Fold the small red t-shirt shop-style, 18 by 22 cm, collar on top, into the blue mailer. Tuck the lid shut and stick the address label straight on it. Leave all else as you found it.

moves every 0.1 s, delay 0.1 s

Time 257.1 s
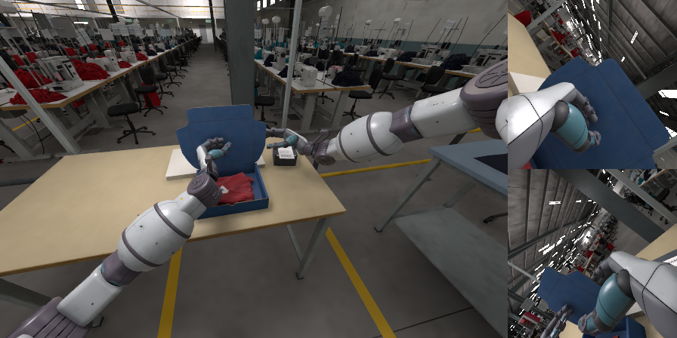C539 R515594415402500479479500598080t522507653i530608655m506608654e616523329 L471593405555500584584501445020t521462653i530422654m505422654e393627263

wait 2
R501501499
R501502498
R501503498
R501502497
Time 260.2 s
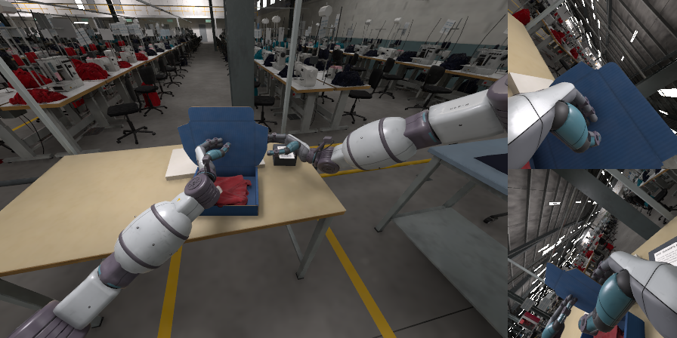C539 R515595404402500481481500598077t522509653i530607655m506607654e623522324 L469593403557500582582500443025t521464653i530420654m506419654e392627261

R499496505500507500500t500511500m500489500 L476499481500508500500t500511500i500489500m500490500e480502469
R499498506500507500500t500501500i500497500m500499500 L477501482500509500500t500508500e480501470
R500498506500507500500t500510499i500488499m500498499 L477501484500509500500e478497472
R500499505500506500500t499500500i500497500m500498500 L471501490500510500500e468484477
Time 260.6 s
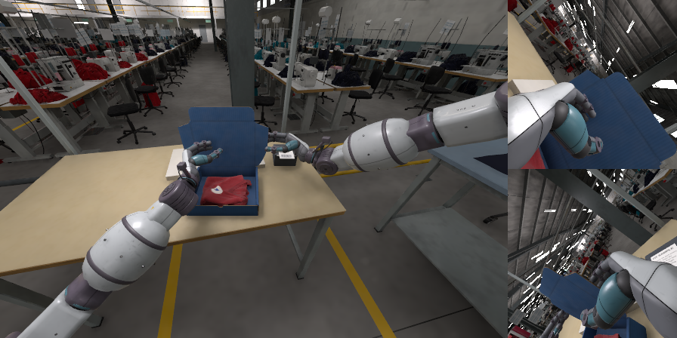C539 R515594407400500491491500600063t522518653i530606655m506598654e626523323 L460593396566500575575500434048t521476653i530408654m506407654e384629249

R499498503500505500500t500503500i500498500m500496500 L463500495500511500500e458469482
R498499502500505500500i500498501m500496501 L457499498500512500500e454460484
R498499503500505500500t500501500i500495500 L456499499500512500500e455456486
R499499503500505500500i500495500m500499500 L457500499500512500500e459453488
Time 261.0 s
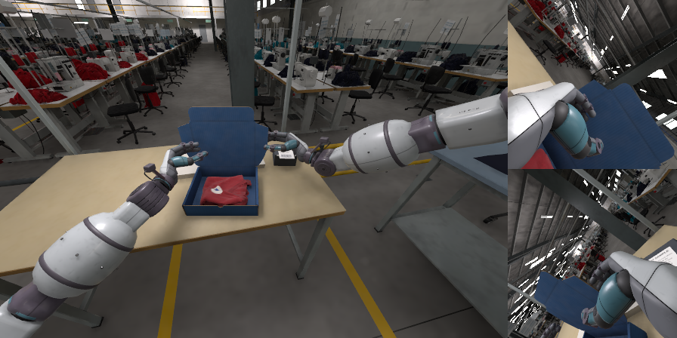C539 R514594409400500498498500600055t521522653i530600655m506594654e628524322 L445593393577500564564500423050t521477653i530407654m506407654e369619241

R499499503500505500500i500495500 L458500499500512500500
R499499503500505500500t500506499i500496499m500498499 L458499499500513500500
R499500502500505500500t501516498i500491499m500495499 L458500499500513500500
R499499502500505500500t500499500i500499500m500500501 L457499499500512500500
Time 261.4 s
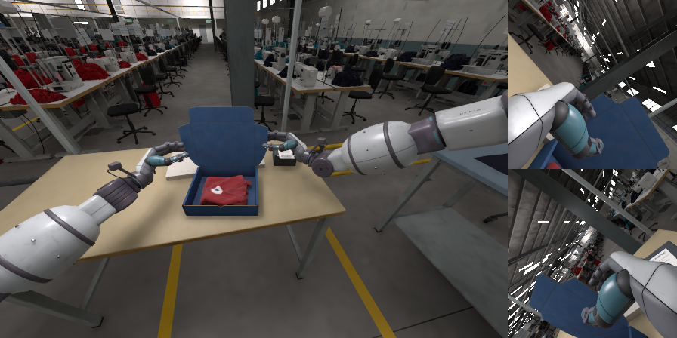C539 R514594410400500505505500600047t521525653i530594654m506592654e628525322 L429593392587500549549500413050t521477653i530407654m506407654e354600237

R499499502500504500500m500502501 L459500501499511500500
R499500502500504500500 L471500510499509501500
R499500502500505500500 L485500521500507501500
R500501502500505500500 L495500528500505500500
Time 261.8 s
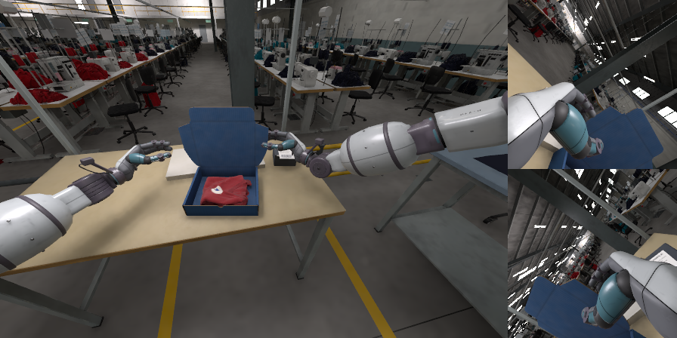C539 R513593411401500512512500599050t521523653i530593654m506593655e629525322 L415593394593500536536500407050t521477653i530407654m506407654e347583239

R500501502500505500500 L496500530499504500500
R500500501500505500500 L495500529499504501500e511495530
R499499501500505500500 L494500526500504501500e512497528
L496501516
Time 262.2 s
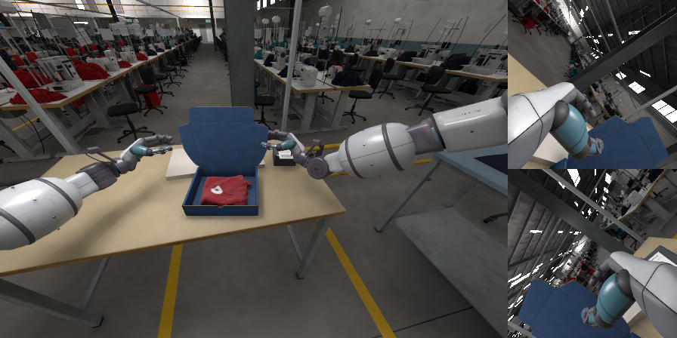C539 R513593412402500519519500598050t521523653i530593654m506593655e628525322 L413593405596500529529500404050t521477653i530407654m506407654e350579251

hold
hold
L501500499500500500500
hold
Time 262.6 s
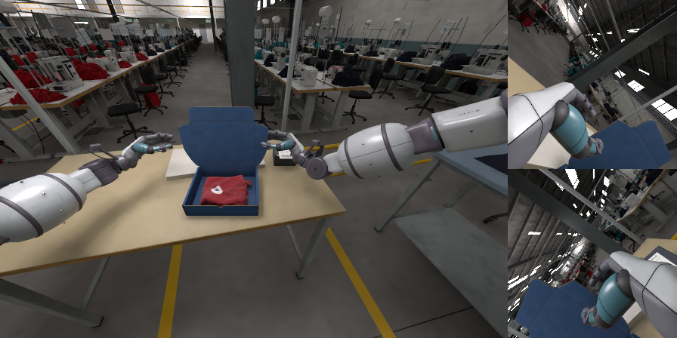C539 R513593412402500520520500598050t521523653i530593654m506593655e628525322 L412593408596500528528500404050t521477653i530407654m506407654e352579256

hold
hold
hold
L505500501
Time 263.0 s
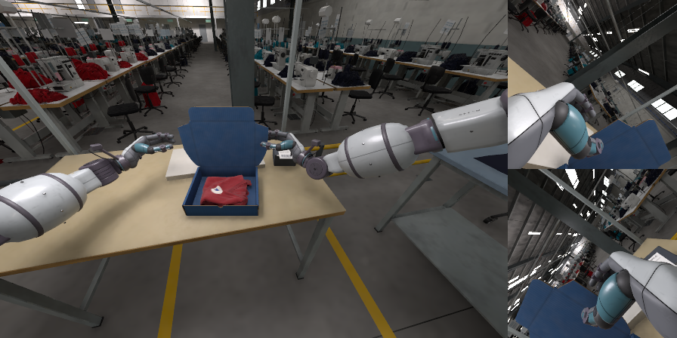C539 R513593412402500520520500598050t521523653i530593654m506593655e628525322 L413593408596500528528500404050t521477653i530407654m506407654e352579256

R500500499500501501500 L510500502e501498504
R501500499 L513500503e501497506
R501500499 L513500503e501497505
L513499503e503499505
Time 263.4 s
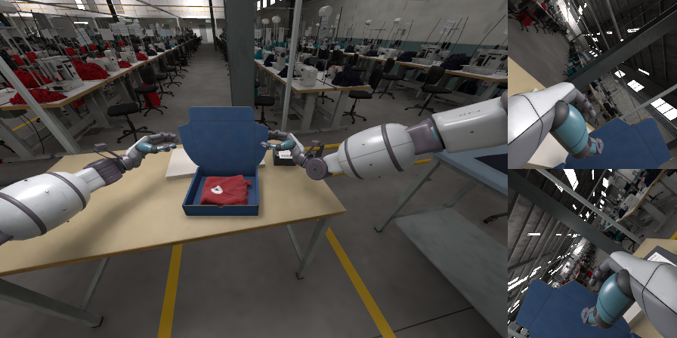C539 R513593412402500521521501598050t521523653i530593654m506593655e628525322 L416593408596500528528500404050t521477653i530407654m506407654e352578257

R500499499501501500500 L512500503e503501504
L512500503
L513502503
R500499500 L513499503
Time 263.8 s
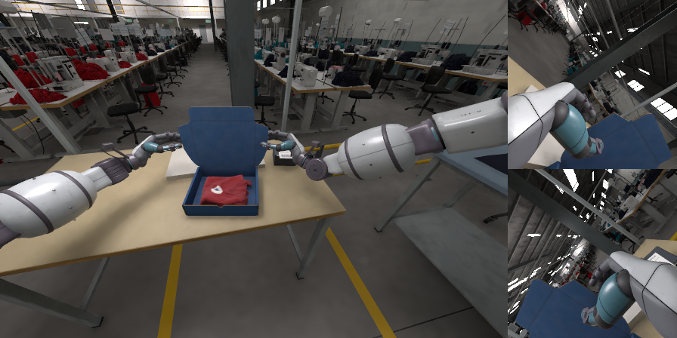C539 R513593412402500522522500598050t521523653i530593654m506593655e628525322 L422593410596500528528500404050t521477653i530407654m506407654e354578259

R501500499500501500500 L513500503
hold
hold
L499500500
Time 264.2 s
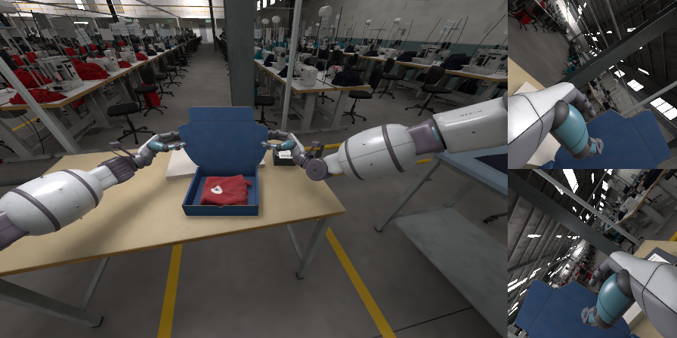C539 R513593411403499523523500597050t521523653i530593654m506593655e628525322 L426593411596500527527500404050t521477653i530407654m506407654e355579261

hold
Rt500502500i500499500m500498499 Lt500497500i500501500m500502500
Rt500505500i500495500m500494499 Lt500494500i500504500m500505500
Rm500495500 Lt500494500
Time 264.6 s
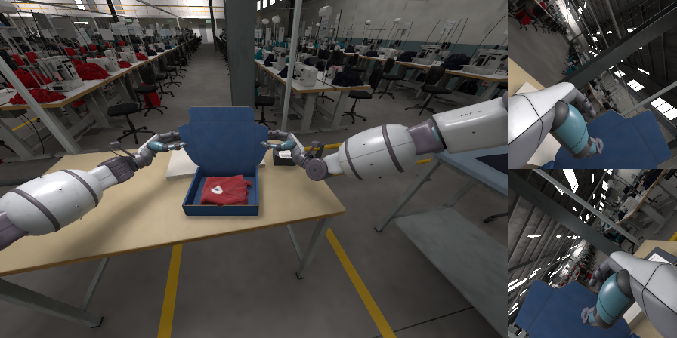C539 R513593411403499523523500597049t521523653i530593654m506592654e629525322 L426593411596500528528500404048t521476653i530408654m506408654e355579261

Rt500504500i500495500m500496500 Lt500495500i500504500m500505500
Rt500503500i500495500m500496500 Lt500496500i500504500m500505500
Rt500503500i500495500m500495500 Lt500496500m500505500
Ri500495500 Lt500496500i500504500m500505500
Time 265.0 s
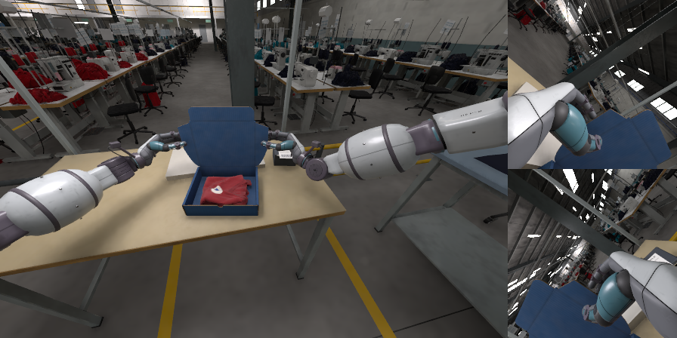C539 R513593411403499523523500597037t522528653i530586655m506586654e629525322 L426593411596500528528500404035t521469653i530413654m506414654e355579261

Rt500503500i500495500m500496500 Lt500496500i500504500m500505500
Rt500503500i500495500m500495500 Lt500496500m500505500
Rt500503500i500495500 Lt500496500i500504500m500505500
Rt500503500i500495500m500495500 Lt500496500i500504500m500505500
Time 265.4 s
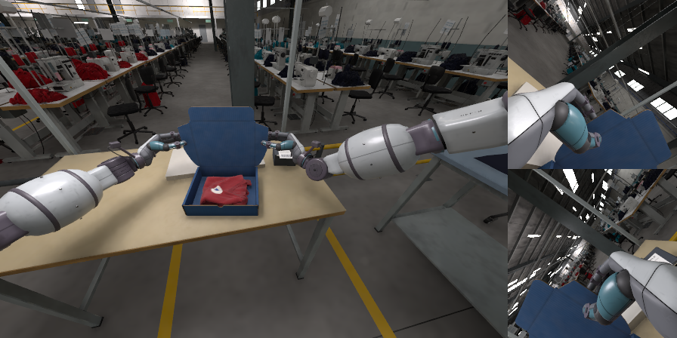C539 R513593411403499523523500597028t522532653i530580655m506580654e628525322 L426593411596500528528500404025t522465653i530417654m506421655e355579261

Rt500504500i500495500m500495500 Lt500496500m500505500
Ri500495500m500495500 Lt500496500i500504500m500505500
Rt500504500i500495500m500495500 Lt500496500i500504500m500505500
Rt499504500i500495500m500495500 Lt500496500i500504500m500505500
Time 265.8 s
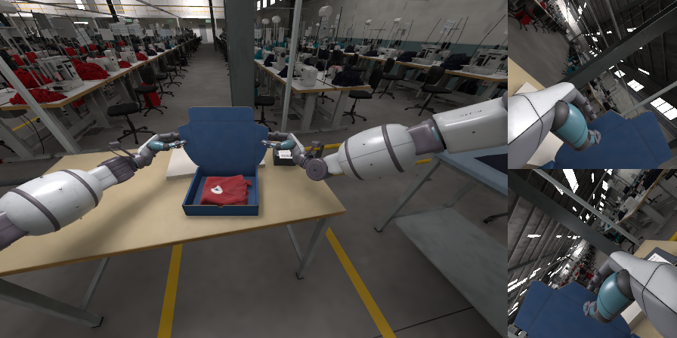C539 R513593411403499523523500597018t522535653i530574655m506574654e628525322 L426593411596500528528500404015t522460653i530422654m506427655e355579261

Rt499504500i500495500m500495500 Lt500495500i500504500m500506500
Rt500504500i500495500m500495500 Lt499495500i500504501m500506500
Rt500504500i500494500m500495500 Lt499495500i500504501m500500499
Rt500504500i500496500m500495500 Lt500495500i500505500m500498499
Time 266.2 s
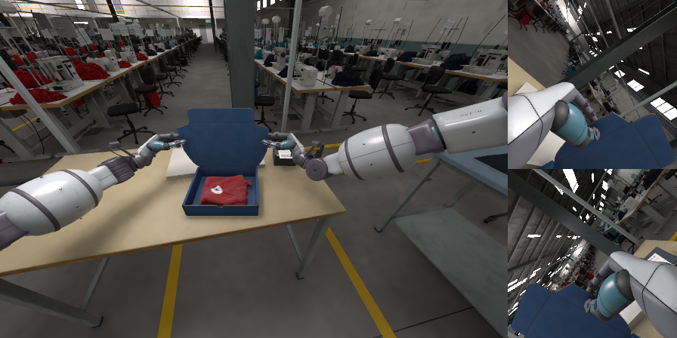C539 R513593411403499523523500597007t521540653i530568655m506568654e629525322 L426593411596500528528500404005t521455654i530427655m506432655e355579261

Rt500504500m500497500 Lt500500499i500507499
Rt500505500 Lt500499499i500503499m500502499
Rt500501500i500498500 Lt500496498i500503498m500504499
Rt500504499i500495499m500498499 Lt501491497i500504498
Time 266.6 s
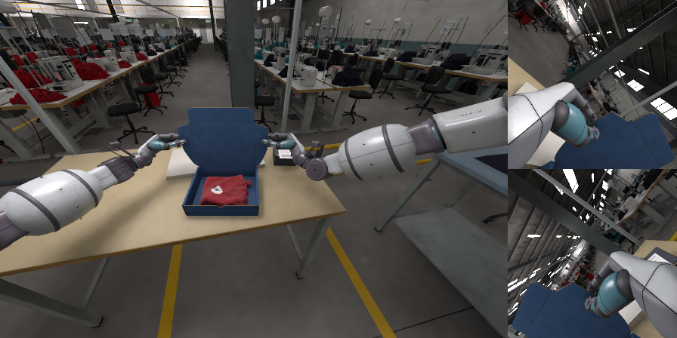C539 R513593411403499523523500597001t521544653i530565655m506565655e628525322 L426593411596500528528500404002t521453653i530432655m506431654e355579261

Rt501507498i500493497m500497498 Lt501490497i500505498m500503499
Rt501509497i499493497m500496498
hold
Rt501510498i499492498m500496499 Lm501503499
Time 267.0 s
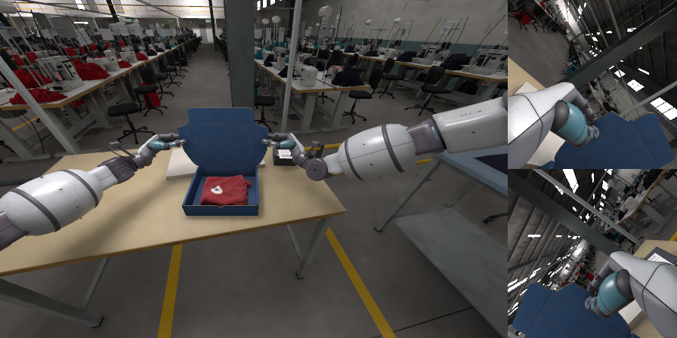C539 R513593411403499523523500597000t522544653i530563655m506564654e628525322 L426593411596500527527500404000t522452653i530432654m505432654e355579261

Rt501509498
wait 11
Li499504499m500504498
hold
hold
hold
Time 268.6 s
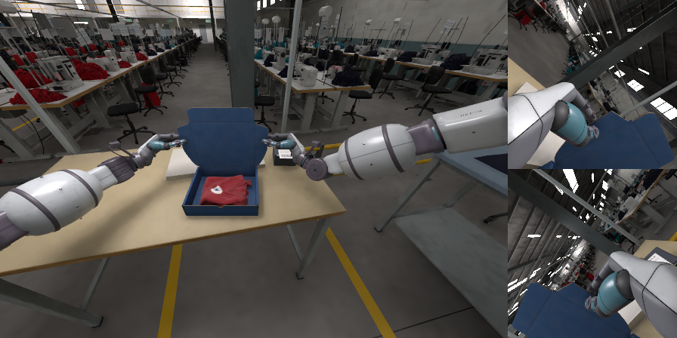C539 R513593411403499523523500597000t521544653i529563655m505564655e628525322 L426593411596500528528500404000t522452653i529432654m506432654e355579261

Rt500510497
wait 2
L500500498500499500500
R500501502 L501500496500496500500
R500501503499501500500 L501500494500494500500
R500501503 L501500494500494500500
R500501503500501499500 L502501494500494500500
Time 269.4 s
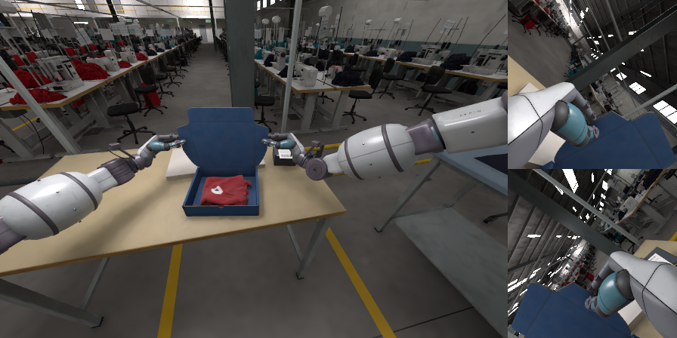C539 R513593412403499523523500597000t521544653i529563655m505563655e628525322 L426593410595500532532500405000t522452653i529432654m506432654e354581258

R500501503500501499500 L502501494500494500500
R500501503500502500500 L502501494500494500500
R499501503500502500500 L502501494500494500500
R499501503500502500500 L502501494500494500500
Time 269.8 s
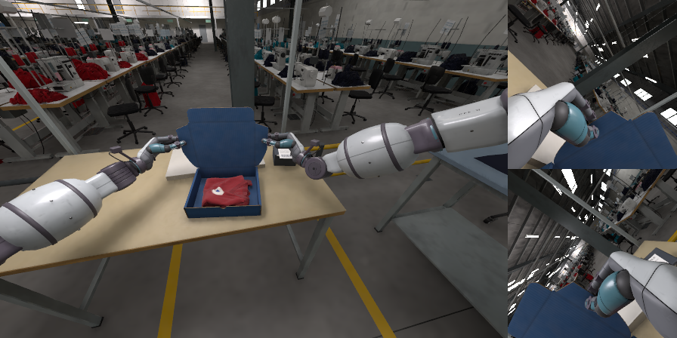C539 R513593413403500525525500597000t521544653i529563655m505563655e628525322 L426593407592500540540500408000t522451653i529432654m506432654e354586253

R499501502500502500500 L502501494500493500500
R499501502500502500500 L503501495500493500500t500493498m500504498
R499501502500502500500 L503501495500493500500
R498501503500502500500 L503501495500494500500
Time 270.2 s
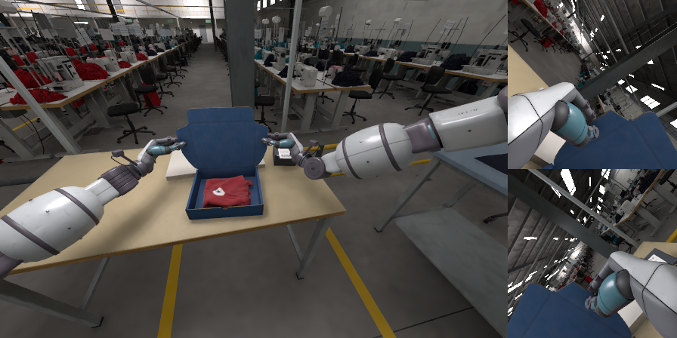C539 R513593414404500527527501596000t521544653i529563655m505563655e627525323 L426593405587501549549500413000t522451652i529432654m506432654e355593248

R498501503500502500500 L503501494500494499500
R498501502500503500500 L504501494500493499500
R498501501500503500500 L504501495501493500500
R498501501500504500500 L505501495501493500500
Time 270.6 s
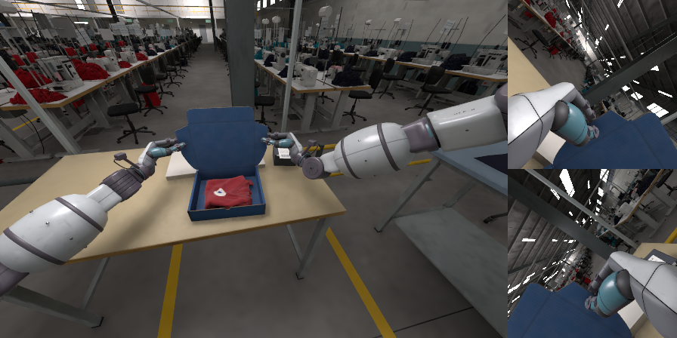C539 R513593415404500530530501596000t521544653i529564655m505563655e626525323 L427593403582500557557500418000t522451653i529431655m506432654e357601244

R497501501500504499500 L506502495500493500500
R497501501500504500500 L506502495500492500500
R497501501500504500500 L506501495500492500500
R497501501500504500500 L507502495500493499500
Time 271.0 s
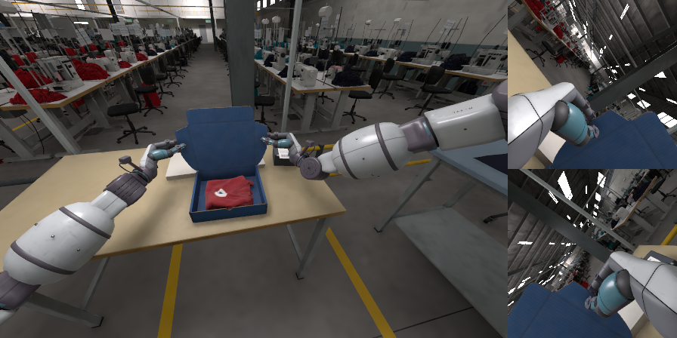C539 R513593415406500534534501594000t521544653i529564655m505563655e625524324 L427593401576501565565501424000t522451652i529431655m506431654e362611241

R496501501500504500500 L507502495500493499500
R495500500501504500500 L507502495500492499500
R495500497501506500500 L507502496500492500500t499495499i500507498m500506498
R494500495500507500500 L508502497500493500500
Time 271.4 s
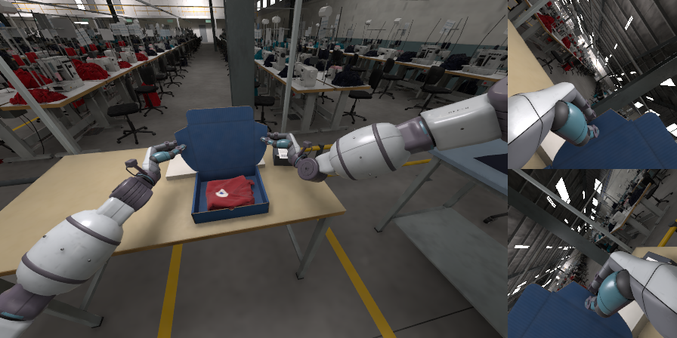C539 R513593416408500539539500592000t521544653i529565655m505563655e624524325 L428592399568500573573500432000t522450652i529430655m506431654e369620238

R493500495500508500500 L509502497500493500500
R500500501500499500500 L499500501500501500500
hold
L498500503
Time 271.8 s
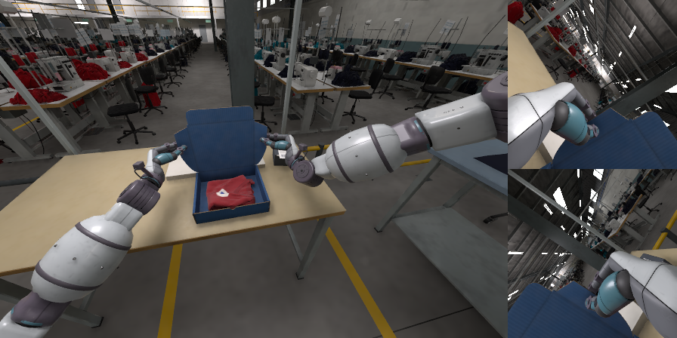C539 R512593414410500544544501590000t521545653i529565655m505564655e623524326 L429592397563501578578500437000t522450653i530430655m505430655e373624237

hold
hold
hold
hold
